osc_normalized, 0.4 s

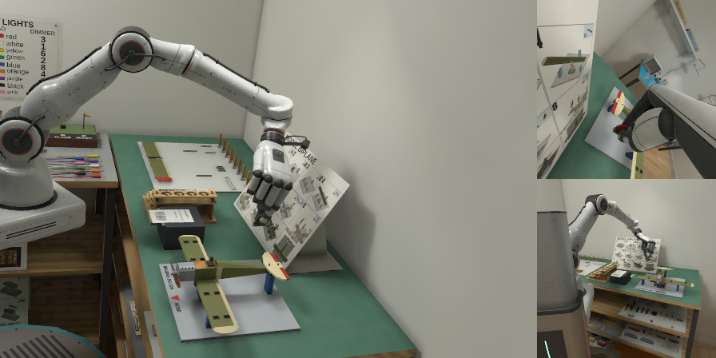R 449 -505 150, -27 8 -96, -54 -84 8, 0, tips 21 56 176, 23 75 178, 9 64 89, -15 61 79, -31 59 72. Base. Camera -599 -1291 793, 74 56 -38, 64 -75 16

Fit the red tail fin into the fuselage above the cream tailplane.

[-0.284, -0.506, -0.011, 0.000, 0.000, 0.000, 1.00, 0.000, 0.000, 0.000, 0.000, 0.000, 0.000, 0.000, 0.000, 0.000, 0.000, 0.000, 0.000, 0.000, 0.000, 0.000, 0.000, 0.000, 0.000]
